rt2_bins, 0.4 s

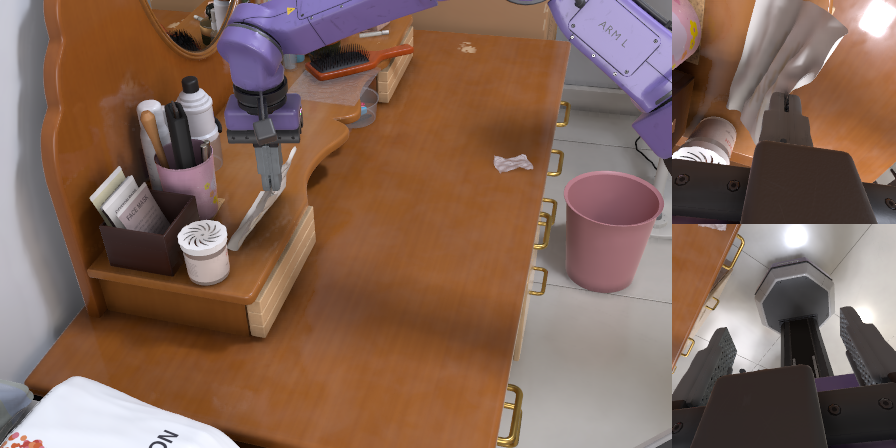R 424 7 1132, 0 0 -100, 0 -100 0, 94. L 462 631 944, 3 -1 -100, -53 -85 0, 2. Camera -428 962 1570, 72 -34 -60, -46 -88 -5

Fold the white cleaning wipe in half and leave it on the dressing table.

0 128 128 128 128 128 128 0 109 99 147 122 118 128 253
